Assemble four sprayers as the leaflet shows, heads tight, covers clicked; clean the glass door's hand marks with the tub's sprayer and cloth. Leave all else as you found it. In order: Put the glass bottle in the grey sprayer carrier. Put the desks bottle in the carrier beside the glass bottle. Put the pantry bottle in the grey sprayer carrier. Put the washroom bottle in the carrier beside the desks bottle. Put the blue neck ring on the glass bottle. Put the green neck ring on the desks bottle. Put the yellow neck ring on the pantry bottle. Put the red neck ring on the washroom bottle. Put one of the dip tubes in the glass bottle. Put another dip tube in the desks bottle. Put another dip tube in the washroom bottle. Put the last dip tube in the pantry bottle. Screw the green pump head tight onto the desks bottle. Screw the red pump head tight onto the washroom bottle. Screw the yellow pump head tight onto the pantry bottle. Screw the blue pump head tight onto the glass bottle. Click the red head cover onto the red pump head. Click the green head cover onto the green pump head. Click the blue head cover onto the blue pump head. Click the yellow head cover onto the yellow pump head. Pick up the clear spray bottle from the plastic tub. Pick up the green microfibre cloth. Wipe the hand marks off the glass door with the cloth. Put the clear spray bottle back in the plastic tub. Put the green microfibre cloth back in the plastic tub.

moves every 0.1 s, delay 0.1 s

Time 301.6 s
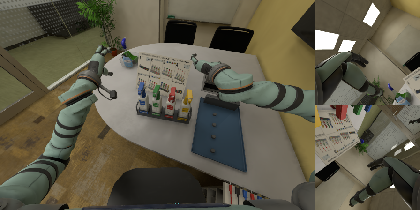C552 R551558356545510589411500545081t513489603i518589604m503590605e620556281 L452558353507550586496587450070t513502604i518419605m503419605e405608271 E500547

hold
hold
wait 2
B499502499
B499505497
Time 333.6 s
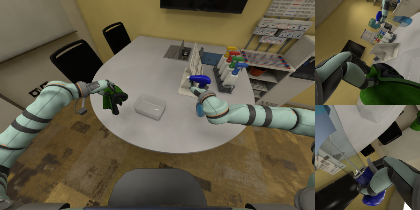C552 R552583355545491589416530546031t513516604i518562605m503557605e618564281 L445591347524582552425550457010t516483605i518460605m507460606e378588258 E500547

hold
hold
E510486
E529458
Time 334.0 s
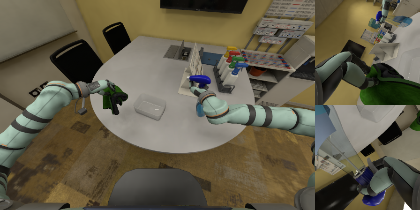C552 R552583355545491589416530546031t513516604i518562605m503557605e618564281 L445591347524582552425550457010t516483605i518460605m507460606e378588258 E500547

E552425
E569401
E573394
E564407
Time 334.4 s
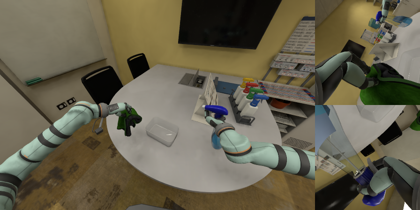C536 R574588341561491579426530561031t513516604i518562605m503557605e625569256 L467596352533582547418550471010t516483605i518460605m507460606e384593277 E511531

E543438
hold
hold
hold
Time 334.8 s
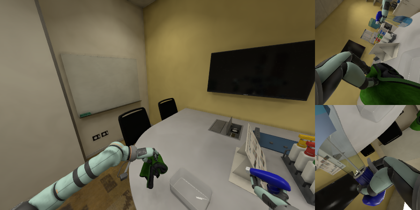C517 R596595320577491563441530576031t513516604i518562605m503557605e628575226 L495602355543582538414550490010t516483605i518460605m507460606e398600300 E524513

hold
hold
hold
hold
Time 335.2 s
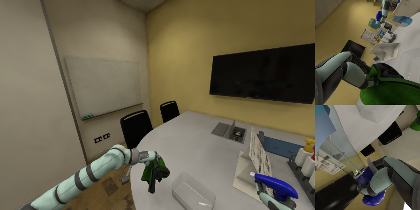C517 R597595319578491562442530576031t513516604i518562605m503557605e628576224 L496603355543582538414550491010t516483605i518460605m507460606e398600301 E524512

B498500502
B495500508
B491500514
B487499520
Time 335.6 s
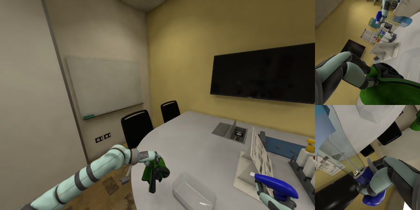C517 R597595319578491563442530576031t513516604i518562605m503557605e627576224 L496603355543582538414550491010t516483605i518460605m507460606e398600300 E524512

B482499526
B478499532
B475499538
Rt499505500 B471498543
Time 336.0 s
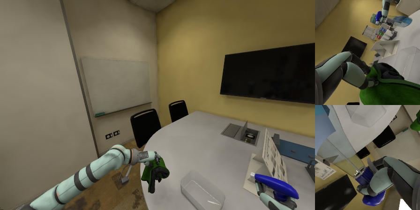C517 R597595318578491563442530576031t512516604i518562605m503557605e627576224 L496603355543582538414550491011t516483605i518460605m507460606e396600297 E524512

B467498548
B464497553
Lt500473492 B461497558
B458497563
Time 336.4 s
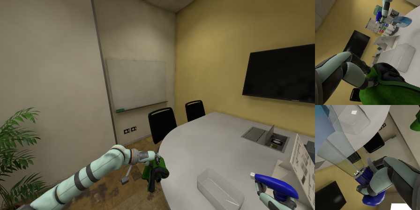C517 R597595319578491562442530576031t513516604i518562605m503557605e628576224 L496603355543582538414550491011t515483605i518460605m507460606e398600300 E524512

B456496566
B453496570
B451496573
B449495575
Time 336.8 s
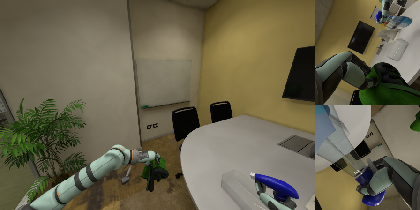C517 R597595319578491562442530576031t513516604i518562605m503557605e628576224 L496603355543582538414550491011t513483605i518460605m507460606e398600300 E524512

B448495578
B446495580
B445494581
Lm497510495 B445494582
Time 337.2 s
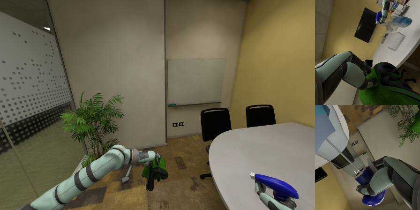C517 R597595319578491562442530576031t513516604i518562605m503557605e628576224 L496603355544582538414550491010t512483605i518461605m507459606e398600300 E524512

B445494583
B445494583
Lt504472492i498514493 B445495582
B445495581
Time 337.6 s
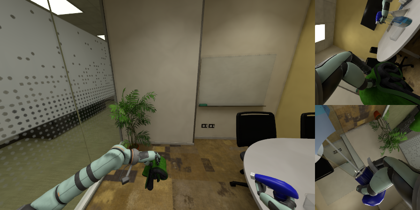C517 R598595319578491562442530576031t513516604i518562605m503557605e628576224 L496603355544582538414550491010t511483605i518461604m507459606e399600300 E524512

B446495580
B448495577
Lt505472492 B450495574
B451495572
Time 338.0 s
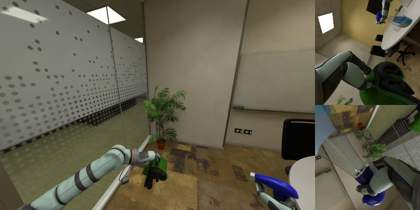C516 R598595319578491562442530576031t513516604i518562605m503557605e629576224 L496602355544582538414550491009t509483605i517462604m507459606e399600301 E524512

B454496569
B457496566
B459496562
B462497556
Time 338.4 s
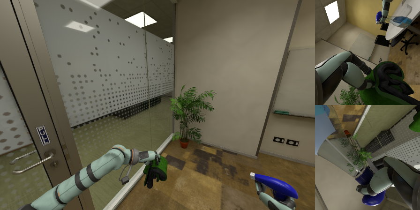C516 R598595319578491562442530576031t513516604i518562605m503557605e628576225 L496603355544582538414550491009t508483605i517463604m507459606e399600301 E524512

B465498552
B468498547
B472498541
B475498536
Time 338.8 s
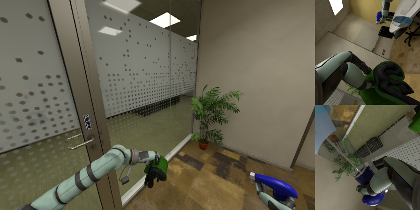C516 R598595319578491562442530576031t513516604i518562605m503557605e628576225 L496603355544582538414550491009t507483605i517463604m507459607e399600301 E524512

B479499531
B484499525
B488499518
B492500512
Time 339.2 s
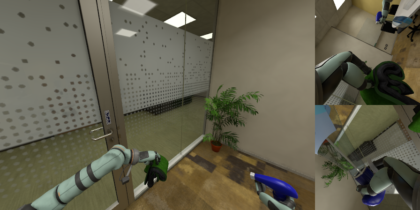C516 R598595319578491562442529576031t513516604i518562605m503557605e628576225 L496602356544582538414550491009t507483605i517463604m507459607e399600302 E524512

B496500506
B499503506
B502512514
B505523527
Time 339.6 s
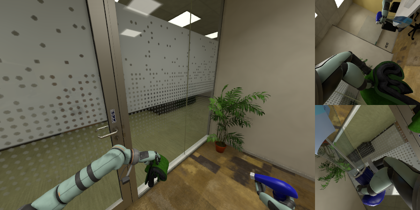C516 R598595319578491562442529576031t513516604i518562605m503557605e627576226 L496603356543582538414550491009t507483605i517463604m507459607e398600301 E524512

B506534540
B507544552
B507551561
B508557567
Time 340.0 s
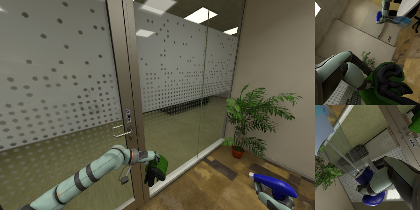C516 R596595320577491563442529576031t513516604i518562605m503557605e626576226 L495603356543582538414550491008t506483605i517463604m507459607e396600301 E524512

B508560570
B508561572
B508559571
B507555565
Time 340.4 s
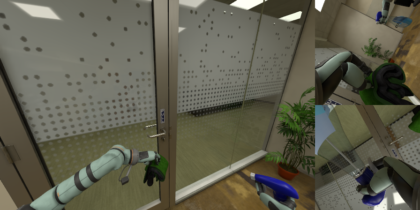C517 R597595319578491562442530576031t513516604i518562605m503557605e627576224 L496603355543582538414550491008t505482604i517464603m507459607e398600300 E524512

B506549558
B506540549
B505531537
B503520524
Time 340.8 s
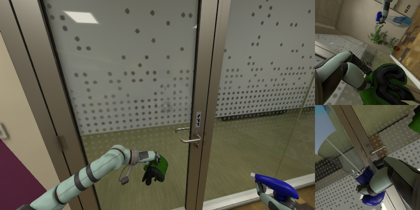C517 R598594318578491562442530576031t513516604i518562605m503557605e629576223 L496603354544582538414550491008t505482604i517464603m507459607e400600299 E524512

B502509510
hold
hold
hold
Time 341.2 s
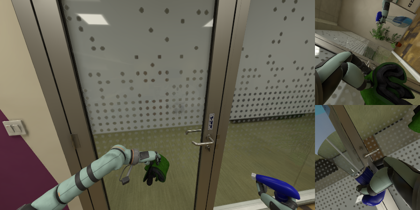C517 R598595318578491562442530576031t513516604i518562605m503557605e629575223 L497603355544582538414550491007t505482604i517464603m507459607e400600300 E524512

hold
hold
hold
hold
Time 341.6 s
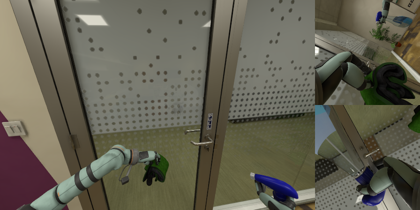C517 R597595319578491562442530576031t513516604i518562605m503557605e628576224 L496603355543582538414550491007t505482604i517464603m507459607e398600301 E524512

hold
hold
hold
hold
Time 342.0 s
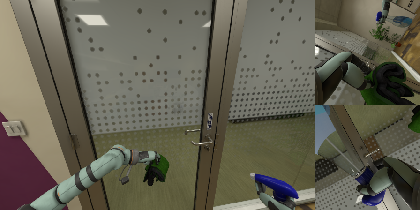C516 R597595319578491562442529576031t513516604i518562605m503557605e628576224 L496603355543582538414550491007t505482604i517464603m507459607e398600301 E524512

hold
hold
hold
hold
